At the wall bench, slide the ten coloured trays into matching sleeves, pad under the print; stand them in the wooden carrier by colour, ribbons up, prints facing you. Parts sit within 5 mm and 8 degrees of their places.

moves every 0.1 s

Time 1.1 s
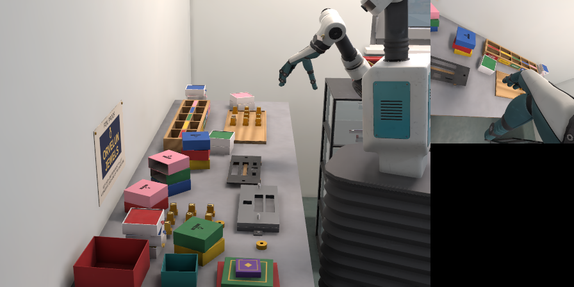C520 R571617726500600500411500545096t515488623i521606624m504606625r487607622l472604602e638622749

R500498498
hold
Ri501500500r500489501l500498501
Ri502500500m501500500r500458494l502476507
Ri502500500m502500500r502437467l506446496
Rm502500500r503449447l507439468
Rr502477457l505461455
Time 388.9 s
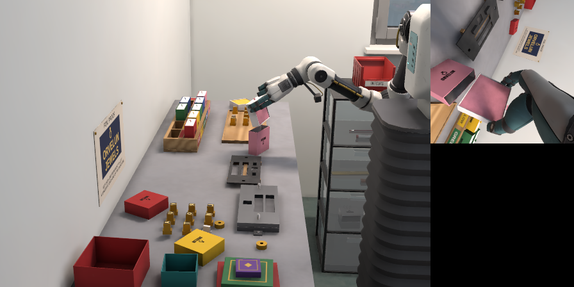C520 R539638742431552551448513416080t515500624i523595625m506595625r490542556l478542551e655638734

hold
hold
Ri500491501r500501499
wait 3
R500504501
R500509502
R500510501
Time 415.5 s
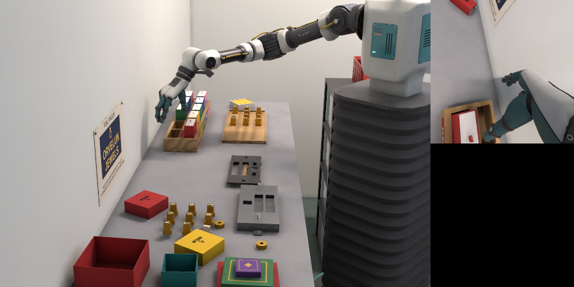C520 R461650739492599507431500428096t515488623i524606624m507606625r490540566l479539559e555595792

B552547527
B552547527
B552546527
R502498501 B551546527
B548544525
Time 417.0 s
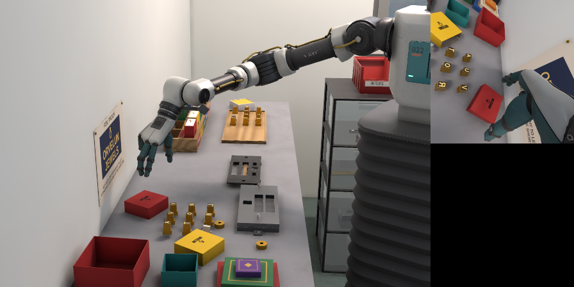C520 R459650626491599505447500415096t515488623i524606624m507606625r490540566l479539559e540595692

hold
hold
hold
hold
R497500499
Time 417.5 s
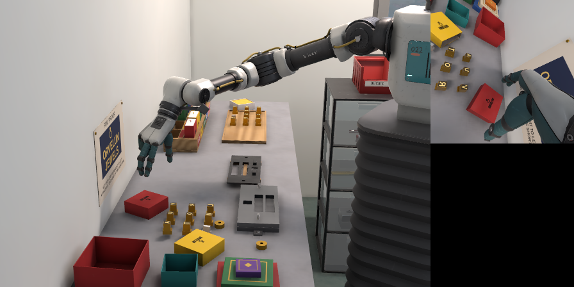C520 R458650626491599505447500415096t515488623i524606624m507606625r490540566l479539559e540596692

R490505500
R482511501500501500500
R477515501
R476517500
R479518499
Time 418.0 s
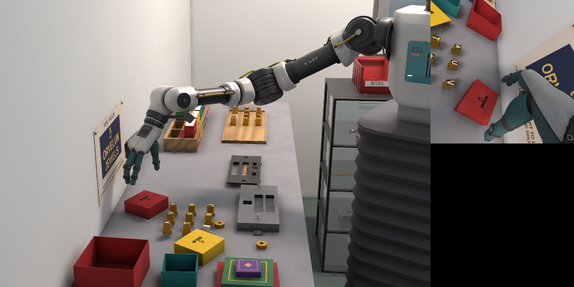C520 R447658627492600505446500416096t515488623i524606624m507606625r490540566l479539559e538606676

R486515499
R493511500
R498505501501501501500
hold
hold
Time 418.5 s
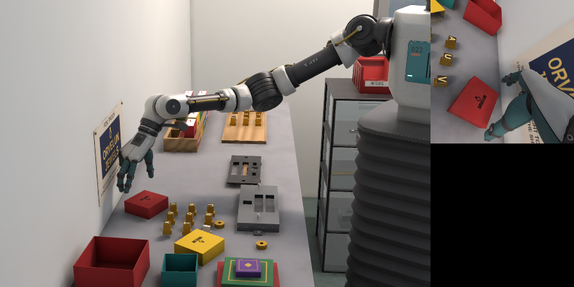C520 R444662627491599506445500416096t515488623i524606624m507606625r490540566l479539559e537607666

hold
hold
hold
R502497501
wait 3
R502507501
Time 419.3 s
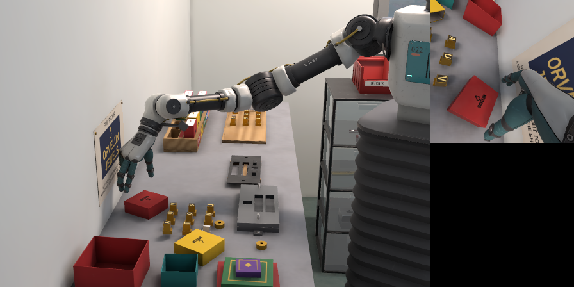C520 R444662627491599506445500416096t515488623i524606624m507606625r490540566l479539559e537607667

R503516501500499500500
R503521501
R502520500
R502517500
R503514499
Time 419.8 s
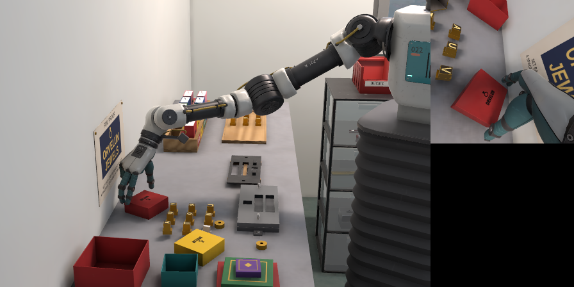C520 R444673627492599506446500416096t515488623i524606624m507606625r490540566l479539559e537608661

R503507500
hold
hold
Rt500505501i500493501m500494500
Rt500511501m500489500
Rt500509501i500493500m500495500
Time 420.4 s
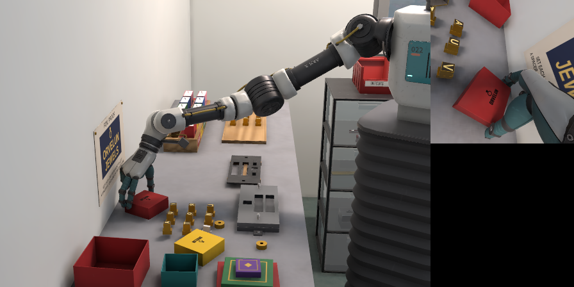C520 R444675627491599506446500416092t515493624i524600625m506600625r490540566l479539559e537608659

Rt500506500i500496500m500495500
Rt500505502i500497501m500498501
Rt500511503i499495502m500495501r500500498l501501498
Rt500515503i499493502m500493501r500500497
Rm500493500r500500497l501500497
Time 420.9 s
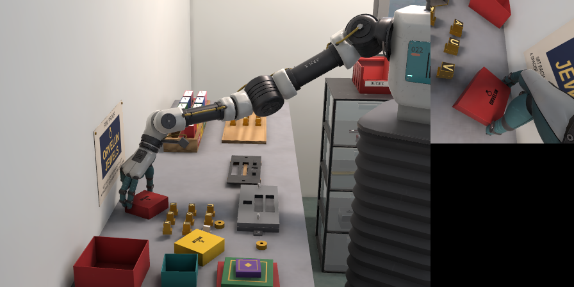C520 R444675627491599506446500416087t515496625i524598626m506598626r490540564l479539558e537608659

Ri500492501r500500497l500500497
Rr500500497
Rr500500497l500500498
Rt501514501r500500497l500501498
hold
Rr500501498l500501498
hold
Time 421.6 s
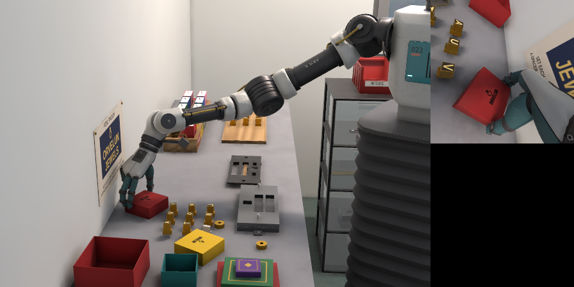C520 R444675627491599506446500416086t515497625i524598626m507597626r490540558l479540553e537608659

hold
R503489500r499501499l500501499
R503481500
R504474501502500500500
R507470501504501501500r500501499
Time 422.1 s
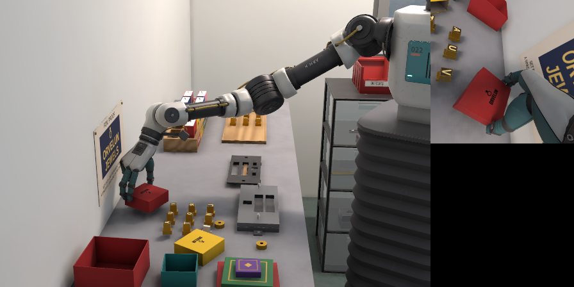C520 R445668627491599508446502416086t515497625i524598626m507597626r490541557l478542552e537609663

R514466498510502502500
R520464497515503504500
R528466495521504507500
R533471495525504509500
R535478494525504511500
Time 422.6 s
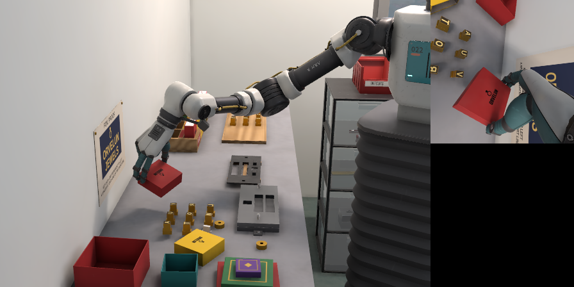C520 R457652627481590540440522423086t515497625i524598626m507597626r490542556l478542551e542613673

R535482494524503513500
R535487495523501515500
R535489496521499516500
R536492497520497517500
R537494497518496519500
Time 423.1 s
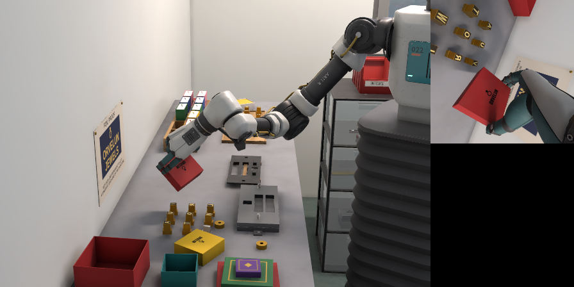C520 R473645626459561568432529433086t515497625i524598626m507597626r490542556l478542551e556629666

R540495498517493521500
R542496498516490522500
R545497499514486523500
R547499500511482524500
R548500501509479523500
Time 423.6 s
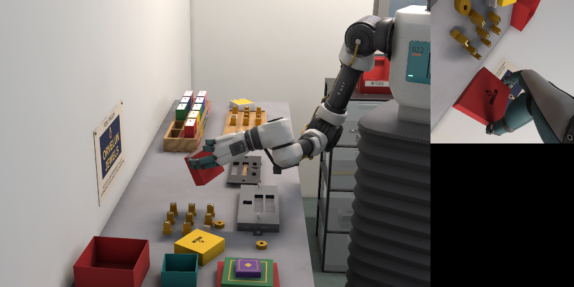C520 R494642625427521565438518424086t515497625i524598626m507597626r490542556l478542551e585642672

R548501502506475522500
R545501502503473518500
R542502502502473515500
R538502501500473511500
R534503500499474508500
